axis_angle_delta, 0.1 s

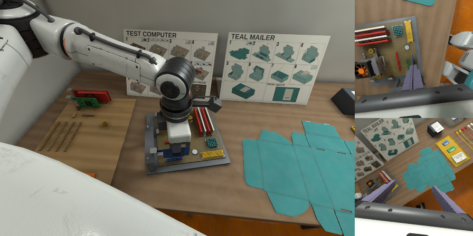R 369 -219 389, 42 3 -91, -34 -92 -19, 128. L 352 126 105, 0 0 -100, -85 -52 0, 0. Base. Camera 141 31 529, 59 26 -77, 40 -92 0

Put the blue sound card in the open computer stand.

right position: 0.0 0.0 0.0
left position: 0.0 0.1 -0.1; rotation: -0.92 -0.40 0.00 0.5; gripper: 0.0
base: 0.0 0.0 0.0
